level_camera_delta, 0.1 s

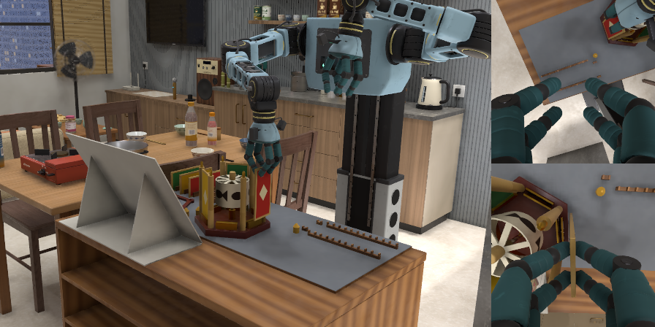R 54 395 1433, 1 100 1, 77 -1 -64, 0, tips 19 -8 130, 19 7 131, -19 7 130, -19 -8 130. L 236 168 1385, -16 98 -8, -45 0 89, 24, tips 19 20 131, 19 -20 131, -19 -20 131, -19 20 131. Base. Camera 590, 0 25 97, 100 -2 0

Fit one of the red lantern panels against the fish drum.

R489502504499499501500t500523487i500467476m500468477r500532478 L500500501500500500499t500499500i500500500r500500500 B500500500
